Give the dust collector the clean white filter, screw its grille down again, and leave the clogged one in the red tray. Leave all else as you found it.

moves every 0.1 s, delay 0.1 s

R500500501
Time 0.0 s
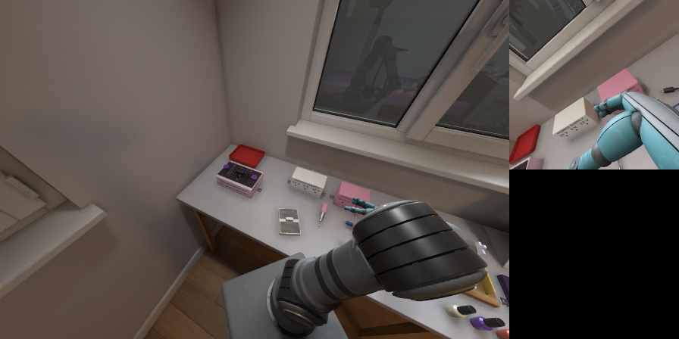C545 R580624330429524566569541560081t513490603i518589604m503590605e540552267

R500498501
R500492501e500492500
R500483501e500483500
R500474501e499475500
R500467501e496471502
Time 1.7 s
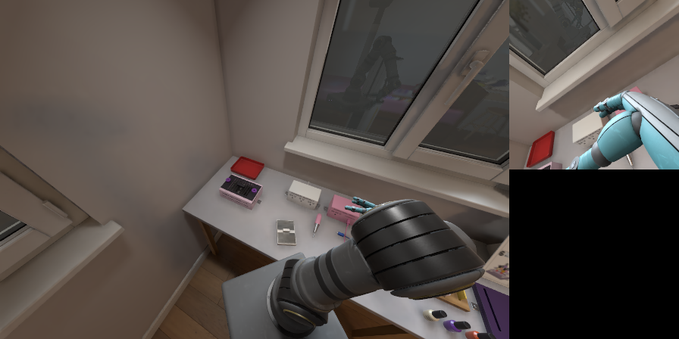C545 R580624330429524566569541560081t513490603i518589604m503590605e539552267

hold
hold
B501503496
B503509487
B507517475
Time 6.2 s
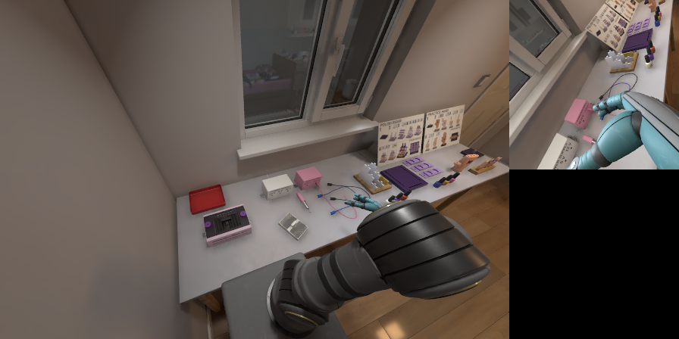C545 R585627337435529570575541552081t513490603i520589604m505590605e541552268

R524511551491520497500
R523511555490523497500
R519512557489526498500
R513512557489528500500
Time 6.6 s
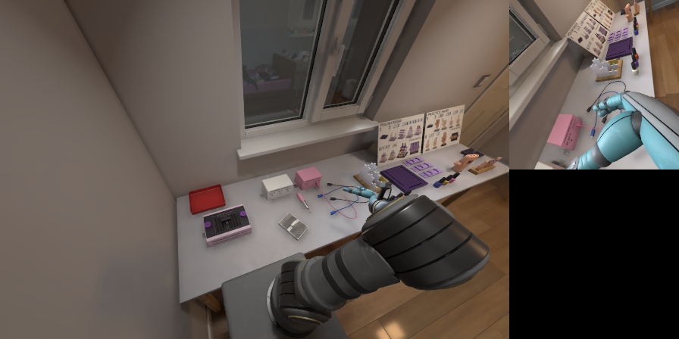C545 R593631352451538578584543532081t513490603i520589604m505590605e545553270

R504513555488530502500
R495514551486531504500
R483516544484532505500
R470518536482532507500
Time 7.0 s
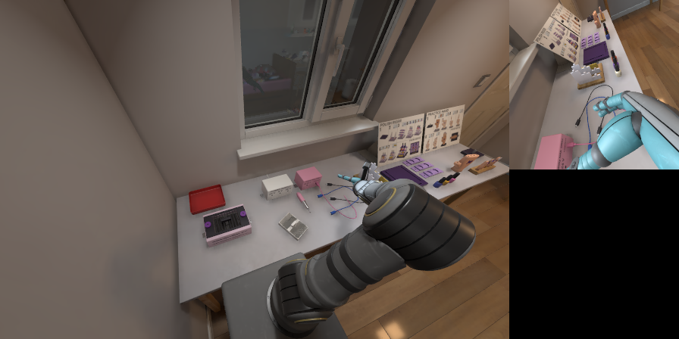C545 R596635369475548584588547500081t513490603i520589604m505590605e548555275

R456520528480532509500
R436523524479533514500
R411530525480535523500
R384538526481538532500e511531558
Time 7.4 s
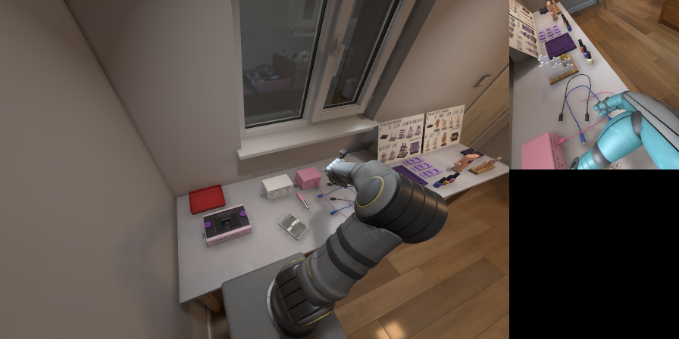C545 R584642378496562578576553461081t513490603i520589604m505590605e550558285

R364545522481540537500e508541567
R354548509477541537500e500548571
R353545491471538532500e488551569
R359540474466534525500e478551562
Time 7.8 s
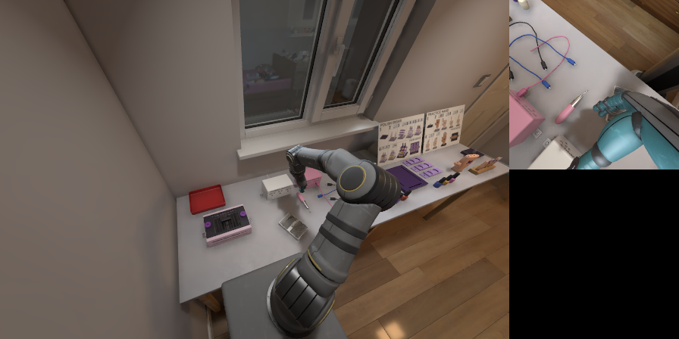C545 R544656385501576565529562427081t513490603i520589604m505590605e553568303

R371532461463529518500e470550555
R387524453463523512500e467547545
R404517451465518507500e467543536
R422511453468514503500e468537528
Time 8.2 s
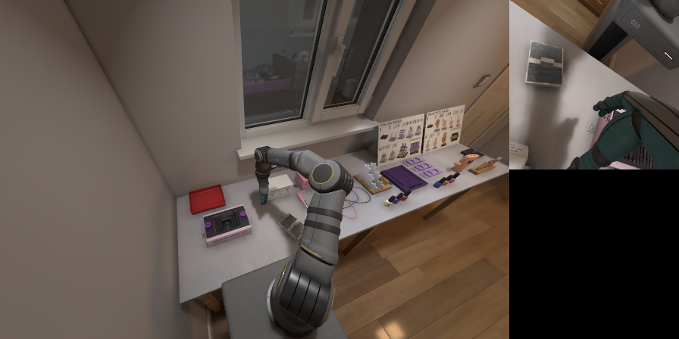C545 R505666373499595532493532406081t513490603i520589604m505590605e546583321

R440507459473510501500e472531521
R457504468479507499500e478523514
R472502478486504499500
R485500487
